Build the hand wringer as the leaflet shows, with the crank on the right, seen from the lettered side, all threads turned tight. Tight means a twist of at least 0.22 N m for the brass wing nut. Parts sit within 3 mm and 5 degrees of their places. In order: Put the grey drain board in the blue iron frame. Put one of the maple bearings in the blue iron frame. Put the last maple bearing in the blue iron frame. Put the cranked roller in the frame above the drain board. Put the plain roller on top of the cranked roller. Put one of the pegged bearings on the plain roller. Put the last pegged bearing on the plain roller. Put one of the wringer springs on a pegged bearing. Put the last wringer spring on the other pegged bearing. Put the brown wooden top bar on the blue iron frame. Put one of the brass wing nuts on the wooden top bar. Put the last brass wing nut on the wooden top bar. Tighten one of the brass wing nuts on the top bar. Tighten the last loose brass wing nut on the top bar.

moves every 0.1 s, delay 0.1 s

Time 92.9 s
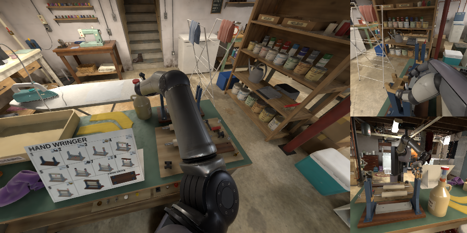C546 R476606417487564575599502516016t512519604i512559605m505538553r492536547e500546327 E444546

R501505499503498499500t502514497
R500505499502499499500
R500505499
R500505499
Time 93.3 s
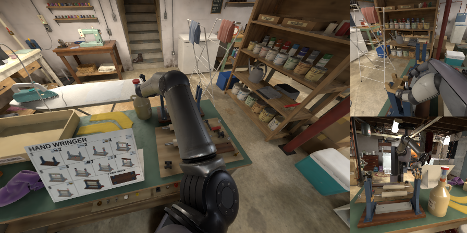C546 R476608417486563576598500517016t512519604i512559605m505538553r492536547e500546327 E444546

R500505498
R500505498
hold
hold
